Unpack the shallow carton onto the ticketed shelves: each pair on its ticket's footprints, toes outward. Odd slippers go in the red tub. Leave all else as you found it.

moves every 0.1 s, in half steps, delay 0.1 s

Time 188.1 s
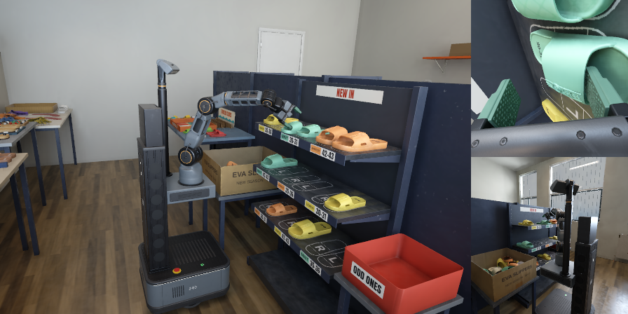C516 R581558654575558531447582477083e464544668

R532500512
R516500506
hold
hold
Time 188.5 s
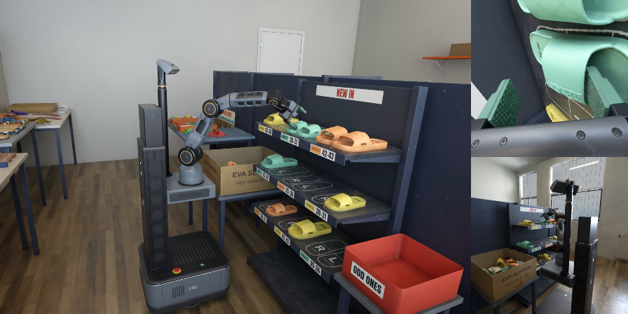C516 R587559657575558531447582477083e471546667

hold
R478492492
R456484484502500500500
R438478478
R434478480
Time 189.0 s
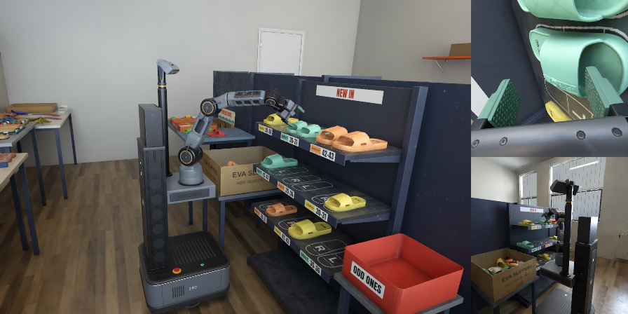C516 R582557655576557531447582478083e467545667

R420470504502494504500
R408464534504490506511
R414468574506486508500
R428474604508482510500
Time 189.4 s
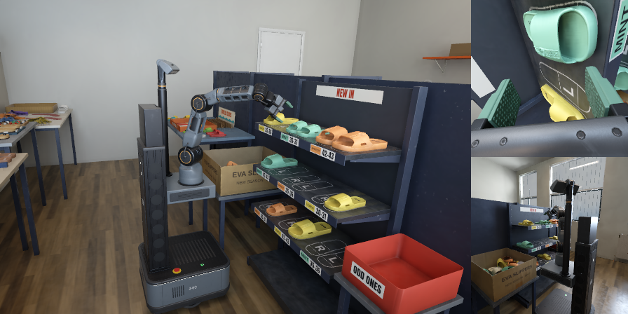C516 R565550656574558535447582478083e453540671

R446482624508478514500
R456488630506478514500
R464494634504478514500
R466498634502476514500
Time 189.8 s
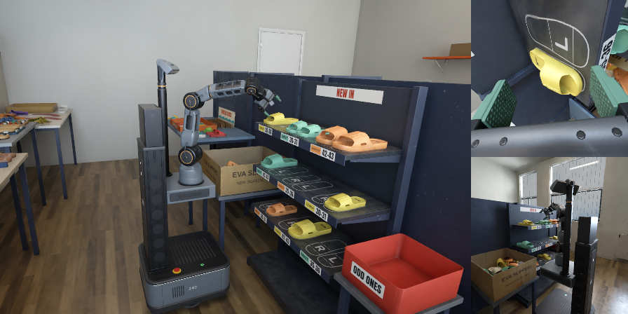C516 R553546680563561548443578474094e442538677

R470502632500476514500
R472506632496478512500
R476514632490478512500
R482520630486478510500
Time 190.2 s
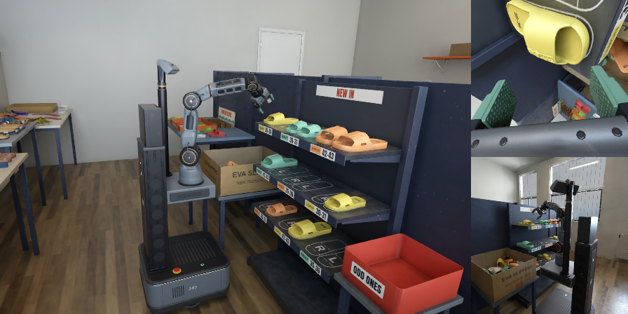C516 R546547708548567556441572464094e441538678

R488528626482478506500
R490536626480478504500
R494548622476476500500
R498560618472476498500
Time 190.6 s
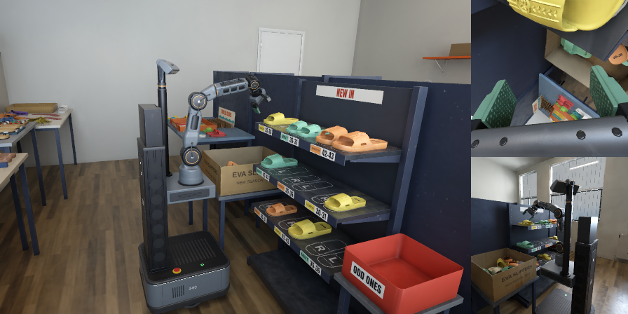C516 R542552735535577553445563446094e449539682

R500570610468476496500
R504580602466474494500
R506590590466472494500
R506600580466472496500
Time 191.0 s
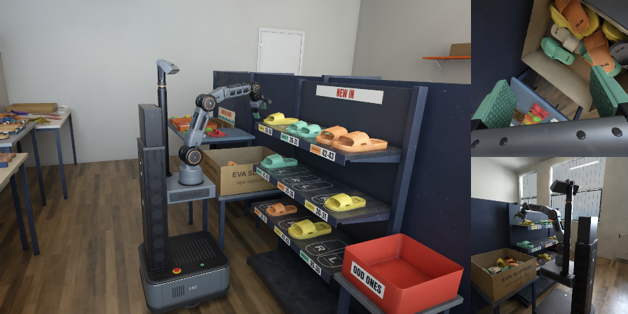C516 R542567759529587540459549423094e460543693

R508606570466470496500
R510612560466468496500
R512618550470468500500
R512622542472470504500
